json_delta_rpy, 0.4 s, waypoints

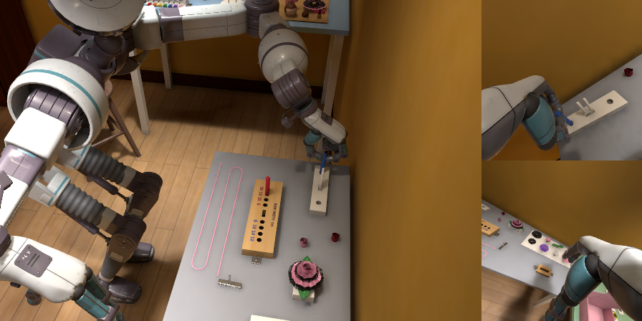R 398 -725 317, 0 0 -100, 99 -11 0, 119, tips 21 -14 152, 30 130 154, 6 130 155. L 797 -45 72, 0 1 -100, -100 1 0, 0, tips 24 -42 133, 27 -70 135, 9 -54 83. Camera 724 -1035 988, -13 71 -69, 98 17 0

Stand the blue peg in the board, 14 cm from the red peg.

{"right": {"position": {"x": -0.6, "y": 0.1, "z": 0.0}, "thumb": {"thumb_x": 0.0, "thumb_y": 0.1, "thumb_z": 0.0}, "index": {"index_x": 0.0, "index_y": -0.1, "index_z": 0.0}}, "left": {"position": {"x": 0.0, "y": 0.5, "z": 34.7}, "rotation": {"roll": 0.0, "pitch": 0.1, "yaw": 0.0}, "thumb": {"thumb_x": 0.0, "thumb_y": -3.0, "thumb_z": -1.2}, "index": {"index_x": 0.0, "index_y": 3.1, "index_z": -1.1}, "middle": {"middle_x": 0.0, "middle_y": -1.0, "middle_z": -3.0}}}
